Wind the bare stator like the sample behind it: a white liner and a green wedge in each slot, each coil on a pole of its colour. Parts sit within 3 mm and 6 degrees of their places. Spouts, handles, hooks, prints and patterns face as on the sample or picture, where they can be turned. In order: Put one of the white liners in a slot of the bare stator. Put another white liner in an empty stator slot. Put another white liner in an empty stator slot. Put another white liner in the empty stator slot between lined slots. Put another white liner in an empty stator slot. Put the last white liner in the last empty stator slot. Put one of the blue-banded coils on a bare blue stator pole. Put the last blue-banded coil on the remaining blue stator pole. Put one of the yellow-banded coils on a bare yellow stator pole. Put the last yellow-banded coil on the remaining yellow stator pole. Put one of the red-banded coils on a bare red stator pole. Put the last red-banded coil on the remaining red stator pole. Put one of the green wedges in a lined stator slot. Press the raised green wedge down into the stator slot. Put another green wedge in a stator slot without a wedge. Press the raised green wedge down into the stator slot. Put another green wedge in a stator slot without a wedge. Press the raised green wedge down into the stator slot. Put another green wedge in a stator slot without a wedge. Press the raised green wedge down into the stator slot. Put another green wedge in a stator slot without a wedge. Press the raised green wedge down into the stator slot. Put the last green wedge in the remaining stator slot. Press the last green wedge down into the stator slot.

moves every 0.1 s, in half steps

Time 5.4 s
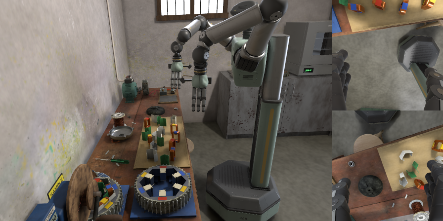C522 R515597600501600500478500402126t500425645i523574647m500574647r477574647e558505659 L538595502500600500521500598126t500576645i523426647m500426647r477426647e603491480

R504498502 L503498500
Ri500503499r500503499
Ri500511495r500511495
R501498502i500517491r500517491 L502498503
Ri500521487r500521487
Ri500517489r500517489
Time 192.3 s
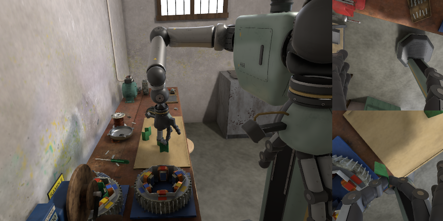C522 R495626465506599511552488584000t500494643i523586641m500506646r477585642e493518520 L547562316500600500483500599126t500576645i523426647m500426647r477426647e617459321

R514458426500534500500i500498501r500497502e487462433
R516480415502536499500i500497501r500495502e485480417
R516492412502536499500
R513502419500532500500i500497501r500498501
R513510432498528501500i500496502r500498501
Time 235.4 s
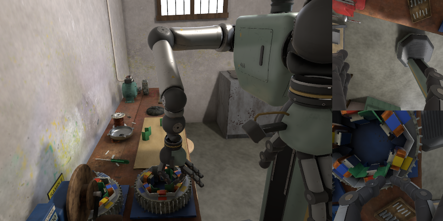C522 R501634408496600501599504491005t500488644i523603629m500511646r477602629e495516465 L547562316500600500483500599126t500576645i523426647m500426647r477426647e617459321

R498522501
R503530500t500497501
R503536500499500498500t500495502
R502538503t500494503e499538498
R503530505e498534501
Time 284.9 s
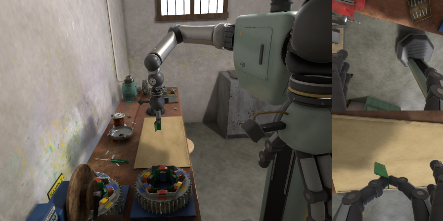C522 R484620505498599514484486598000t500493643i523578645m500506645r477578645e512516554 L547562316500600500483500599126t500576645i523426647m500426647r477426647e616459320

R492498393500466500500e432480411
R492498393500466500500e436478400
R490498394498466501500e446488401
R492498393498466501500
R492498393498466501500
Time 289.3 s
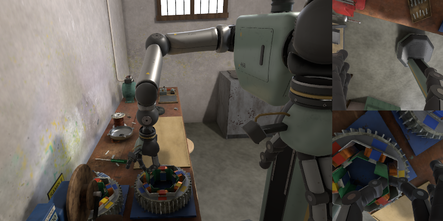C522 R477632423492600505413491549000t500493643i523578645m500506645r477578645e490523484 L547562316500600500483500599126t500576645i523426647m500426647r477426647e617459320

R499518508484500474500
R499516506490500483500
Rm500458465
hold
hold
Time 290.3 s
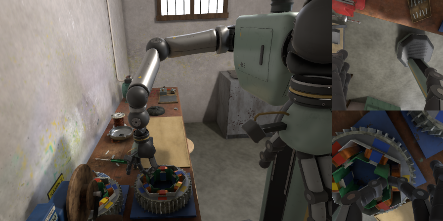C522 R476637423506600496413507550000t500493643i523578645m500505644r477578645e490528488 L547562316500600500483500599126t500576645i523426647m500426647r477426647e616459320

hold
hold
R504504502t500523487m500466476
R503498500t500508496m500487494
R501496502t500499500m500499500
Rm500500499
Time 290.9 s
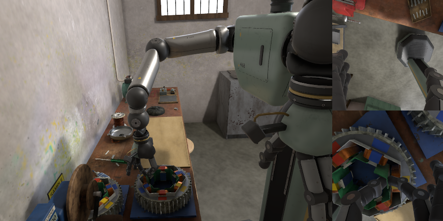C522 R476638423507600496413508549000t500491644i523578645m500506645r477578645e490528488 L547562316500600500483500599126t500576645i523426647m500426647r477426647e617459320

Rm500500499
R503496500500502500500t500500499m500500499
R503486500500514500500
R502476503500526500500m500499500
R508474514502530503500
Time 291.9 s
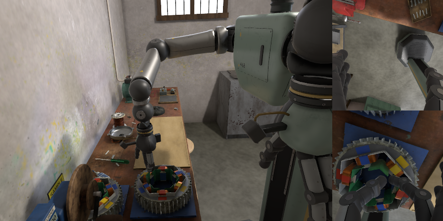C522 R478632426502600496472504596003t500489644i523592637m500510646r477591638e490530495 L547562316500600500483500599126t500576645i523426647m500426647r477426647e617459320

R501500502500610500500t500498501i500509493m500502501r500510492
R502500503500602500500r500505495
R502506503500564500500i500505496
R502510503r500502498
R501512502
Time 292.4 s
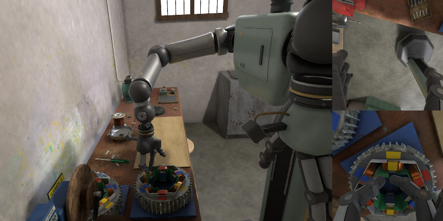C522 R478633426499600496540504591007t500487645i523602629m500511647r477597634e491536497 L547562316500600500483500599126t500576645i523426647m500426647r477426647e617459320

R502516499500500500500
R501522502
R503530505
R503536505t500495503
R503538505
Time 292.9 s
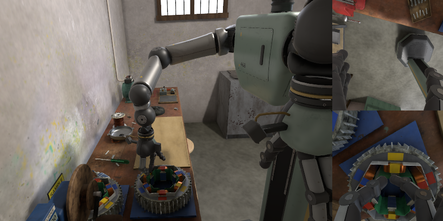C522 R477636426499600496541505591003t500491643i523603629m500511647r477596635e491538496 L547562316500600500483500599126t500576645i523426647m500426647r477426647e616459320

R505528507t500494503
R505518507t500493504
Rt500492504
Rt500491505
Rt500488505m500502500
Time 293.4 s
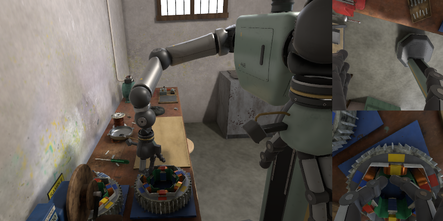C522 R477638425498600495541505591003t500491643i523603629m500511647r477596635e491539496 L547562316500600500483500599126t500576645i523426647m500426647r477426647e616459320

R503510505t500483505m500505500
R501504502t500477504m500509500e498492487
R502498499t500472503m500511500e497488490
R502494499t500469501m500512500e499494496
R503484500t500479499m500512500
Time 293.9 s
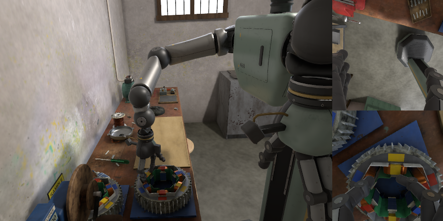C522 R477637425499600496540504591042t500464646i523603629m500524647r477596635e491537495 L547562316500600500483500599126t500576645i523426647m500426647r477426647e617460321

R504470502t500493499m500512500
R502448503t500499499m500512500
R503430505t500498500m500512500e491438501
R514414517t500494500m500512500e491408511
R528408532500500500500t500491500m500512500e498402531
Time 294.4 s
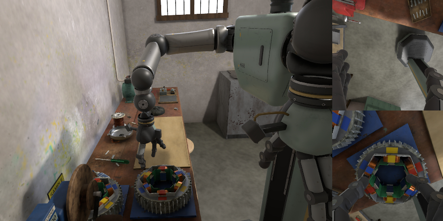C522 R478622427499600496540504591064t500458645i523603629m500540647r477596635e489524497 L547562316500600500483500599126t500576645i523426647m500426647r477426647e617459321

R540422545t500489500m500512500e504414544
R546446553500500500500t500488500m500512500e509430543
R543462550t500487499m500512499e510450545
R535472542t500487499m500512499e508470536
R525484529t500486499m500512499
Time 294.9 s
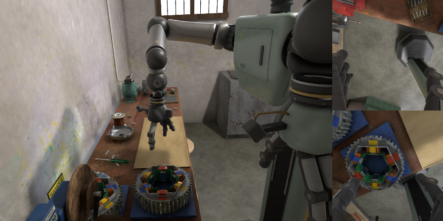C522 R489608440498600496540504591101t500440645i523603629m500559646r477596635e491507509 L547562316500600500483500599126t500576645i523426647m500426647r477426647e617460321

R514488517t500488500m500512500
Rt500488500m500512500
R503498505t500494501m500509500
Rt500494500
Rt500496500
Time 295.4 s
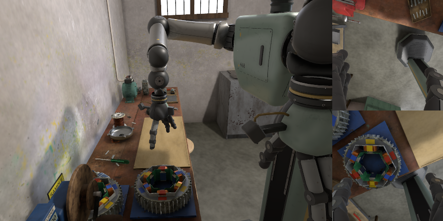C522 R491607441499600496540504591126t500428645i523603629m500574646r477596635e492506511 L547562316500600500483500599126t500576645i523426647m500426647r477426647e617459320

hold
hold
hold
hold
hold
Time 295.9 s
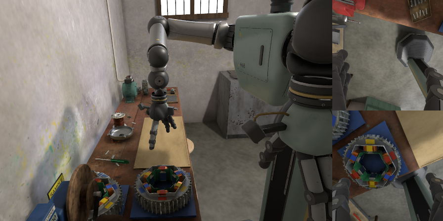C522 R491607441499600496540504591126t500424645i523603629m500574646r477596635e492506511 L547562316500600500483500599126t500576645i523426647m500426647r477426647e617459320

hold
hold
hold
hold
hold
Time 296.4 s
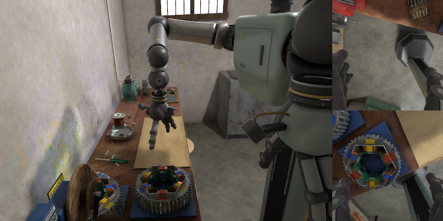C522 R491607441499600496540504591126t500424645i523603629m500574646r477596635e492506511 L547562316500600500483500599126t500576645i523426647m500426647r477426647e617459320

done
